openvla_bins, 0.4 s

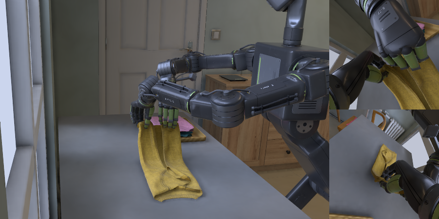R 29 57 1382, -4 95 30, 11 30 -95, 4, tips 16 39 123, 21 58 125, 4 58 124, -13 55 121, -28 57 110. L -72 58 1362, -8 90 42, 25 43 -87, 2, tips 16 -41 123, 22 -57 125, 4 -57 125, -13 -52 122, -28 -54 109. Base. Camera 1331, 4 -96 -27

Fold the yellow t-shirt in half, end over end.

135 117 102 133 130 129 0 128 128 128 128 128 128 128 128 128 128 128 128 128 128 128 133 116 102 138 129 131 0 128 128 128 128 128 128 128 128 128 128 128 128 128 128 128 128 128 128
